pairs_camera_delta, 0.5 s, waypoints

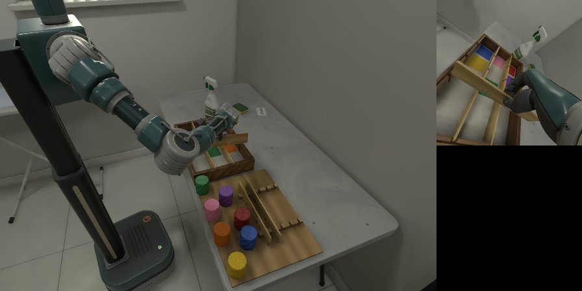R 5 -40 1088, 3 72 69, -23 -67 71, 1, tips 14 38 124, 23 54 125, 6 54 125, -10 43 56, -22 41 51. Base. Camera 815, 0 -78 -63

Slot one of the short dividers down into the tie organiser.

position x=-21 y=+1 z=+34 rotation rx=-0.3 ry=-5.7 rz=-4.9 grip=-1 thumb thumb_x=+1 thumb_y=+12 thumb_z=-4 index index_x=-1 index_y=-7 index_z=-3 middle middle_x=+0 middle_y=-6 middle_z=-3 ring ring_x=+0 ring_y=+0 ring_z=+0 little little_x=+1 little_y=-1 little_z=+0 | base forward=+0 left=+0 turn_left=+0.0
